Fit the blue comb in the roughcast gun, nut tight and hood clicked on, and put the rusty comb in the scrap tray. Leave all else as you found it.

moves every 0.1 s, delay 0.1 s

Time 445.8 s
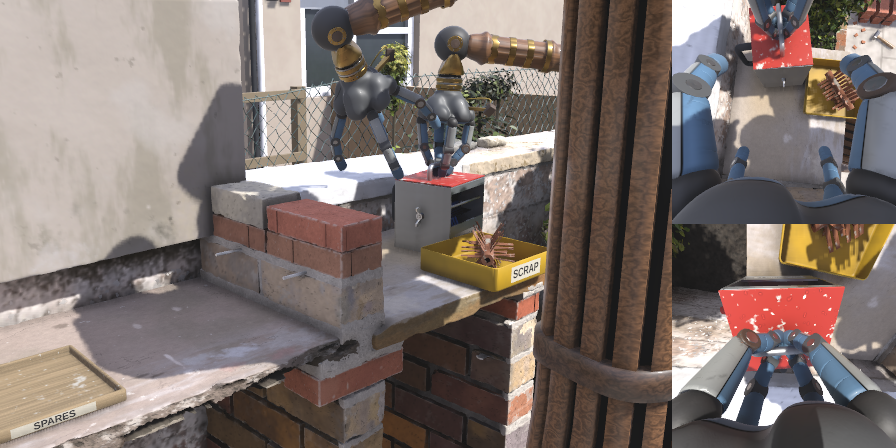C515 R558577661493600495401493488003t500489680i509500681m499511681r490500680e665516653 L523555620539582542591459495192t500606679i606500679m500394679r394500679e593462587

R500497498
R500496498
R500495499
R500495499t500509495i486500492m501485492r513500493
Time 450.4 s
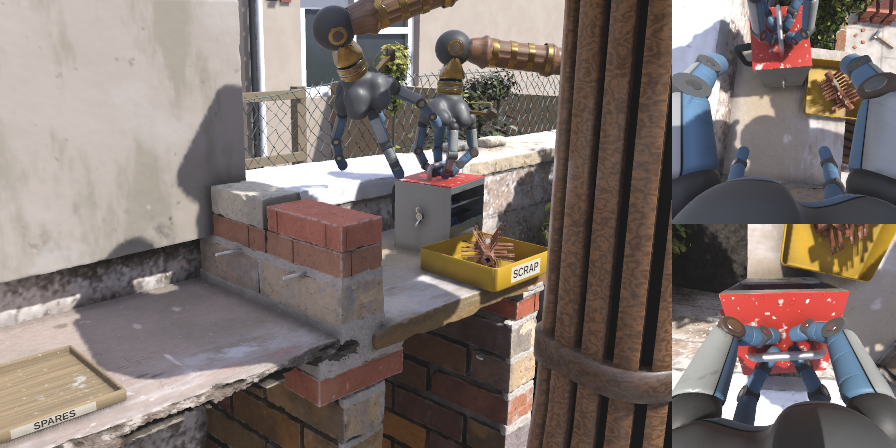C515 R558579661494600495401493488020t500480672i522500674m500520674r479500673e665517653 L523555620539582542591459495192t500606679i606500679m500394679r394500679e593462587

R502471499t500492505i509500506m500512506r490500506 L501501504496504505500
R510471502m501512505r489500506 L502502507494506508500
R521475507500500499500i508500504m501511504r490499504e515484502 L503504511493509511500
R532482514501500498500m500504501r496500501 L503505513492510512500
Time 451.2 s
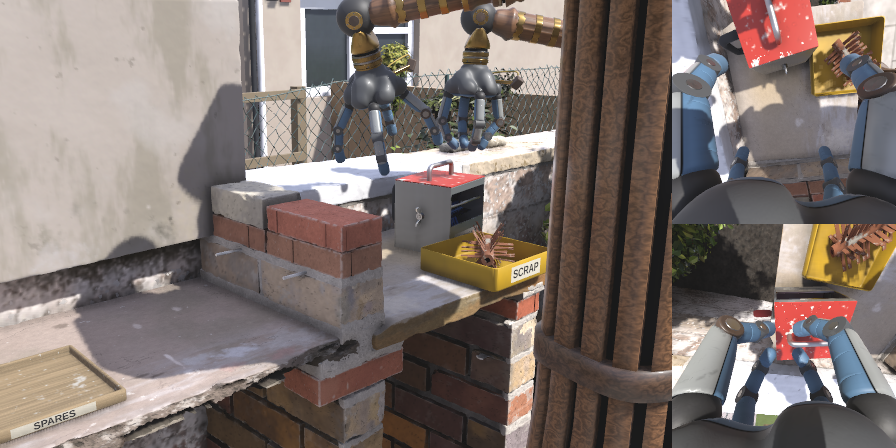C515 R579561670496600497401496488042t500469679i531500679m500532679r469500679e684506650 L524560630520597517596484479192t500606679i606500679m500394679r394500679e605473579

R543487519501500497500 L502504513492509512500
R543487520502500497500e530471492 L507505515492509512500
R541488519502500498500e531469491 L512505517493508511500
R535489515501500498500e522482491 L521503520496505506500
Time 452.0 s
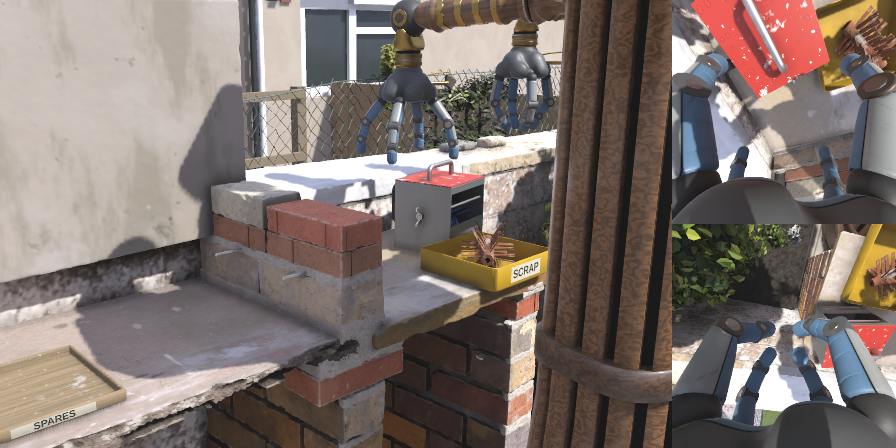C515 R608553684500600499401500488042t500469679i531500679m500531679r469500679e702493643 L537563646499600499593500464192t500606679i606500679m500394679r394500679e612481574

L539501527e501499499
L532501521e499500501
L522500514
L511499506
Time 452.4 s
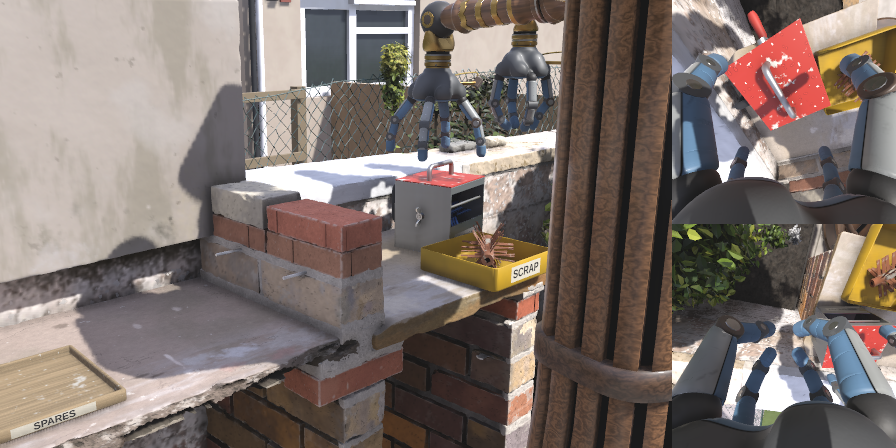C515 R608553684500600499401500488042t500469679i531500679m500531679r469500679e702493644 L555564659499600499593501464192t500606679i606500679m500394679r394500679e613481572

hold
hold
hold
L500509499
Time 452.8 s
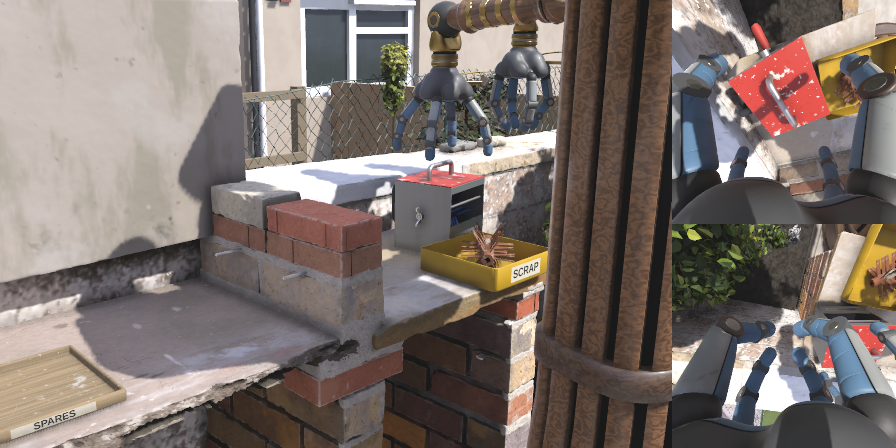C515 R607553684500600499401500488042t500469679i531500679m500531679r469500679e702493644 L557564660500600500593500464192t500606679i606500679m500394679r394500679e613481572

L500519499
L499528499
L498531499501499499500e494516503
L498528498e494513503
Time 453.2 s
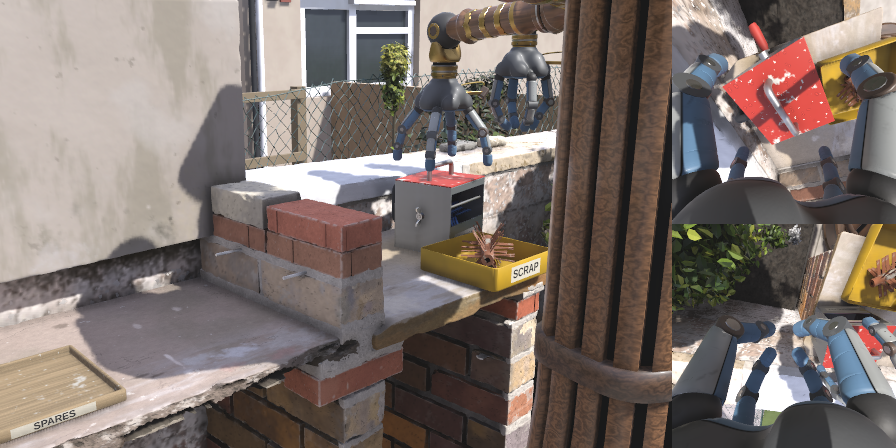C515 R607553684500600499401500488042t500469679i531500679m500531679r469500679e702493644 L557574660500600500593500464192t500606679i606500679m500394679r394500679e612487573

R500499498 L500521498e495513502
L500516498e496509502
L500511498e497507501
L500504499e497504502
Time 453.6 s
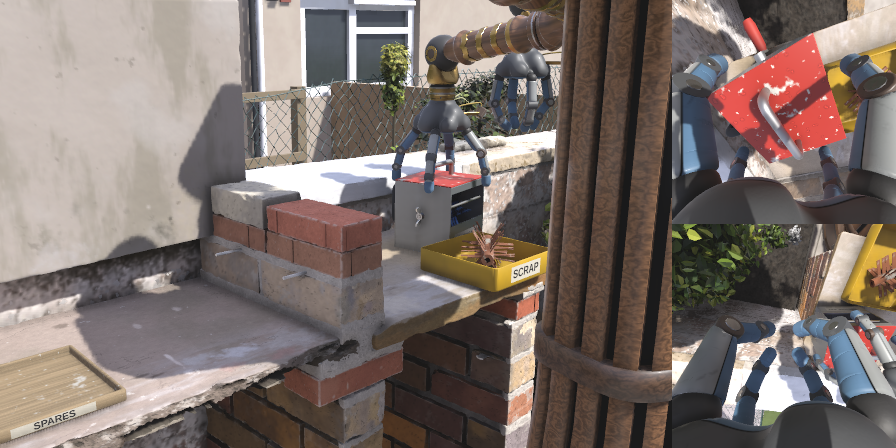C515 R608553684500600499401500488042t500469679i531500679m500531679r469500679e702493643 L557583660501600500594499465192t500606679i606500679m500394679r394500679e611491573

hold
hold
Lt500497500i498500500m500504501r502500500
Lt500495500i496500500m500506501r504500500
Li496500500m500505500r504500500
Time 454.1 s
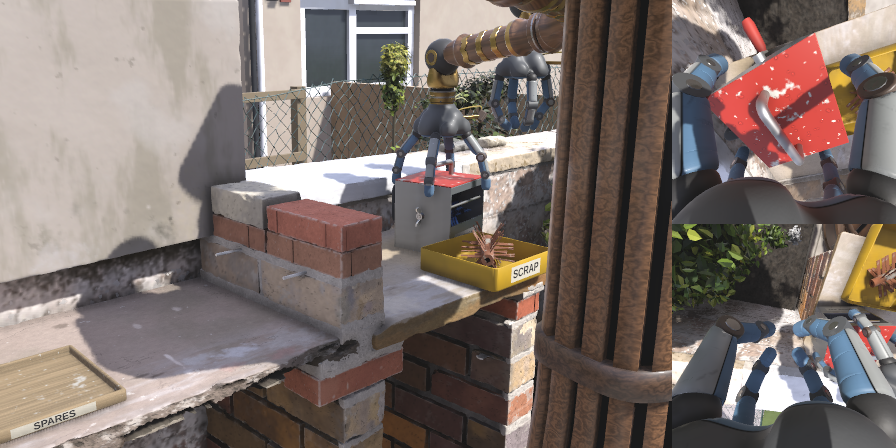C515 R608553684500600499401500488042t500469679i531500679m500531679r469500679e702493644 L557584660501600500594500465191t500605679i605500679m500395679r395500679e611491573

Lt500497500i496500500m500504500r504500500
Lt500498500i496500500m500504500r504500500
Lt500498500i496500500m500504500r504500500
Lt500498500i497500500m500504500r504500500
Lt500497500i497500500m500504500r503500500
Lt500497500i497500500m500504500r503500500
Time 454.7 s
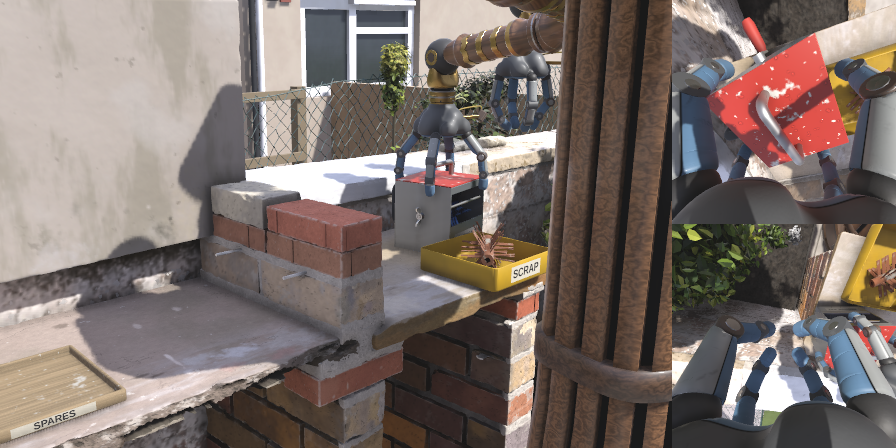C515 R608553684500600499401500488042t500469679i531500679m500531679r469500679e702493644 L557584660501600500594500465174t500598679i597500679m500404679r404500679e611491573

Lt500497500i497500500m500504500r503500500
Lt500497500i497500500m500504500r503500500
Lt500497500i497500500m500504500r503500500
Lt500497500i497500500m500504500r504500500
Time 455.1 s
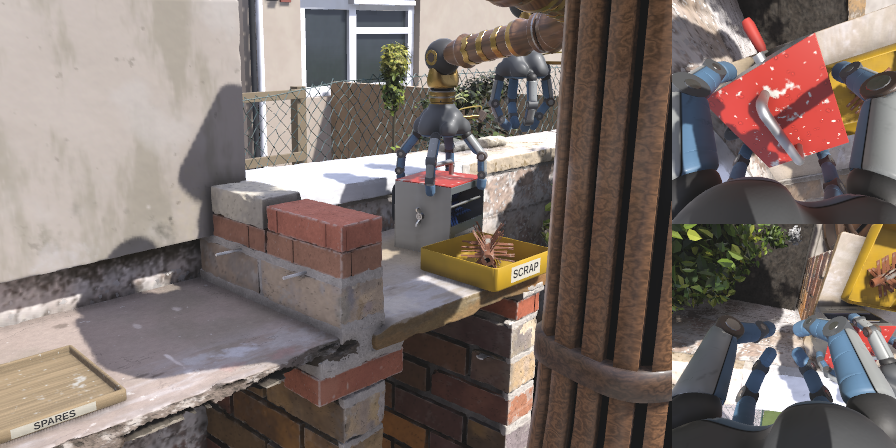C515 R608553684500600499401500488042t500469679i531500679m500531679r469500679e702493644 L557584660501600500594500465166t500594679i594500679m500409679r406500679e611491573

Lt500497500i496500500m500504500r499500500
Lt500497500i501500500m500504500
Lt500497500m500505500
Lt500497500m500505500
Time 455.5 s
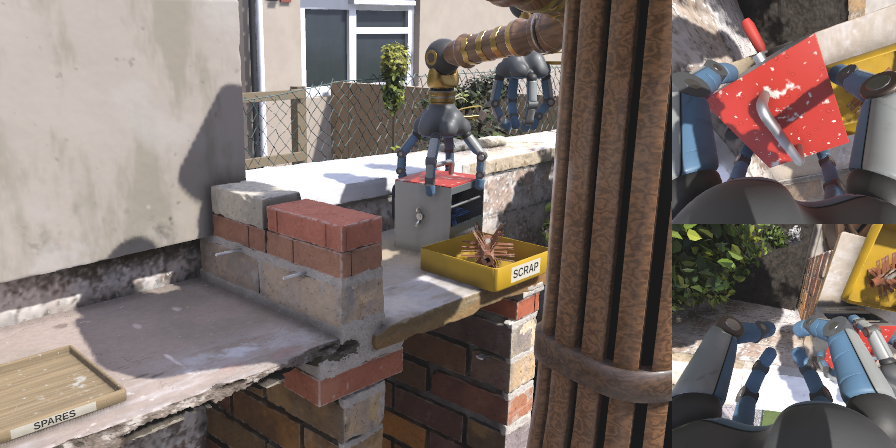C515 R608553684500600499401500488042t500469679i531500679m500531679r469500679e702493644 L557584660501600500594500465155t500588679i593500679m500414679r405500679e611491573

Lt500497500m500499500r499500500
Li501500500m500499500
Lt500498500
Lt500495500i489500501m500513500r512500501
Lt500477500i462500500m500538498r538500501
Lt500461495i440500492m500560488r561500493
Lt500456494i435499489m500564485r567500490
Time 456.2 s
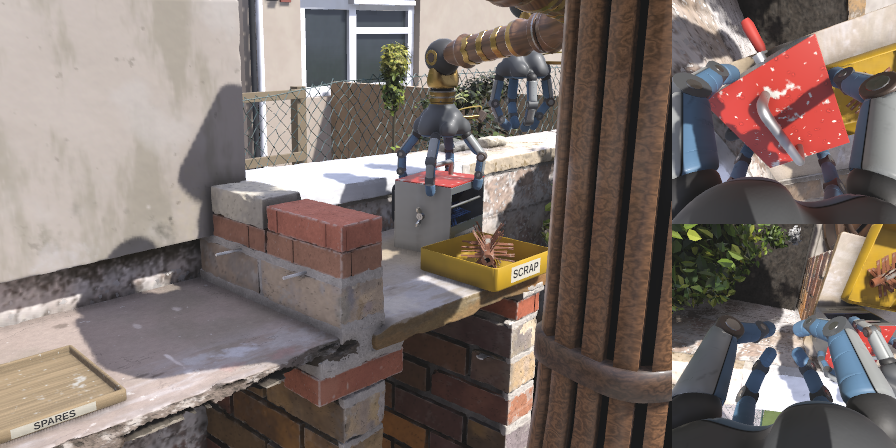C515 R608553684500600499401500488042t500469679i531500679m500531679r469500679e702493644 L557584660501600500593500464149t500585679i589501680m500417679r408500679e611491573

Li436499489
hold
Li437500489
hold
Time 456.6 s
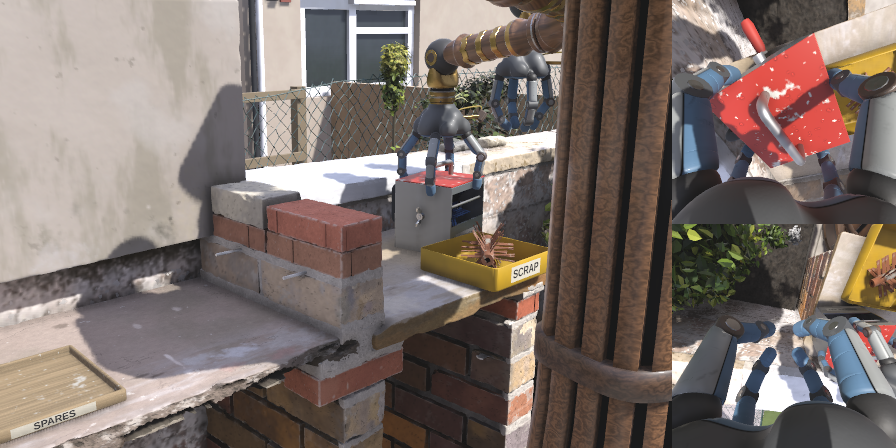C515 R608553684500600499401500488042t500469679i531500679m500531679r469500679e702493644 L557584660501600500593499465147t500584679i588500680m499417679r409501679e610491573

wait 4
L500498498
hold
hold
L499498498e498507500
Le497515499
Le496521498
